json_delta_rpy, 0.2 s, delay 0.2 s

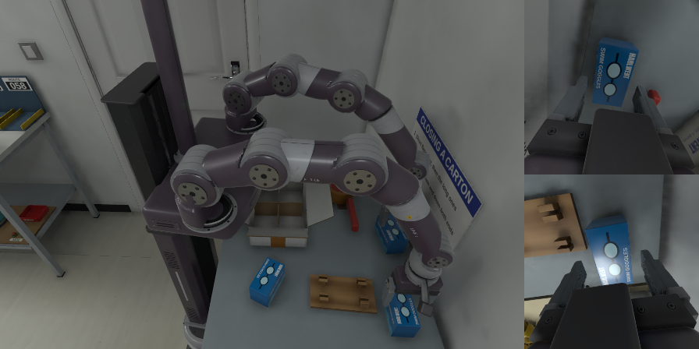R 552 -198 86, -1 0 -100, 99 13 -1, 86. L 555 63 97, 0 0 -100, -96 -27 0, 72. Base. Camera 297 -644 868, -17 73 -66, 98 19 -4

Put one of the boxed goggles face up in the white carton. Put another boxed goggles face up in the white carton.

{"right": {"position": {"x": -0.2, "y": 0.5, "z": -1.1}}, "left": {"position": {"x": -0.6, "y": -0.3, "z": -12.3}}}
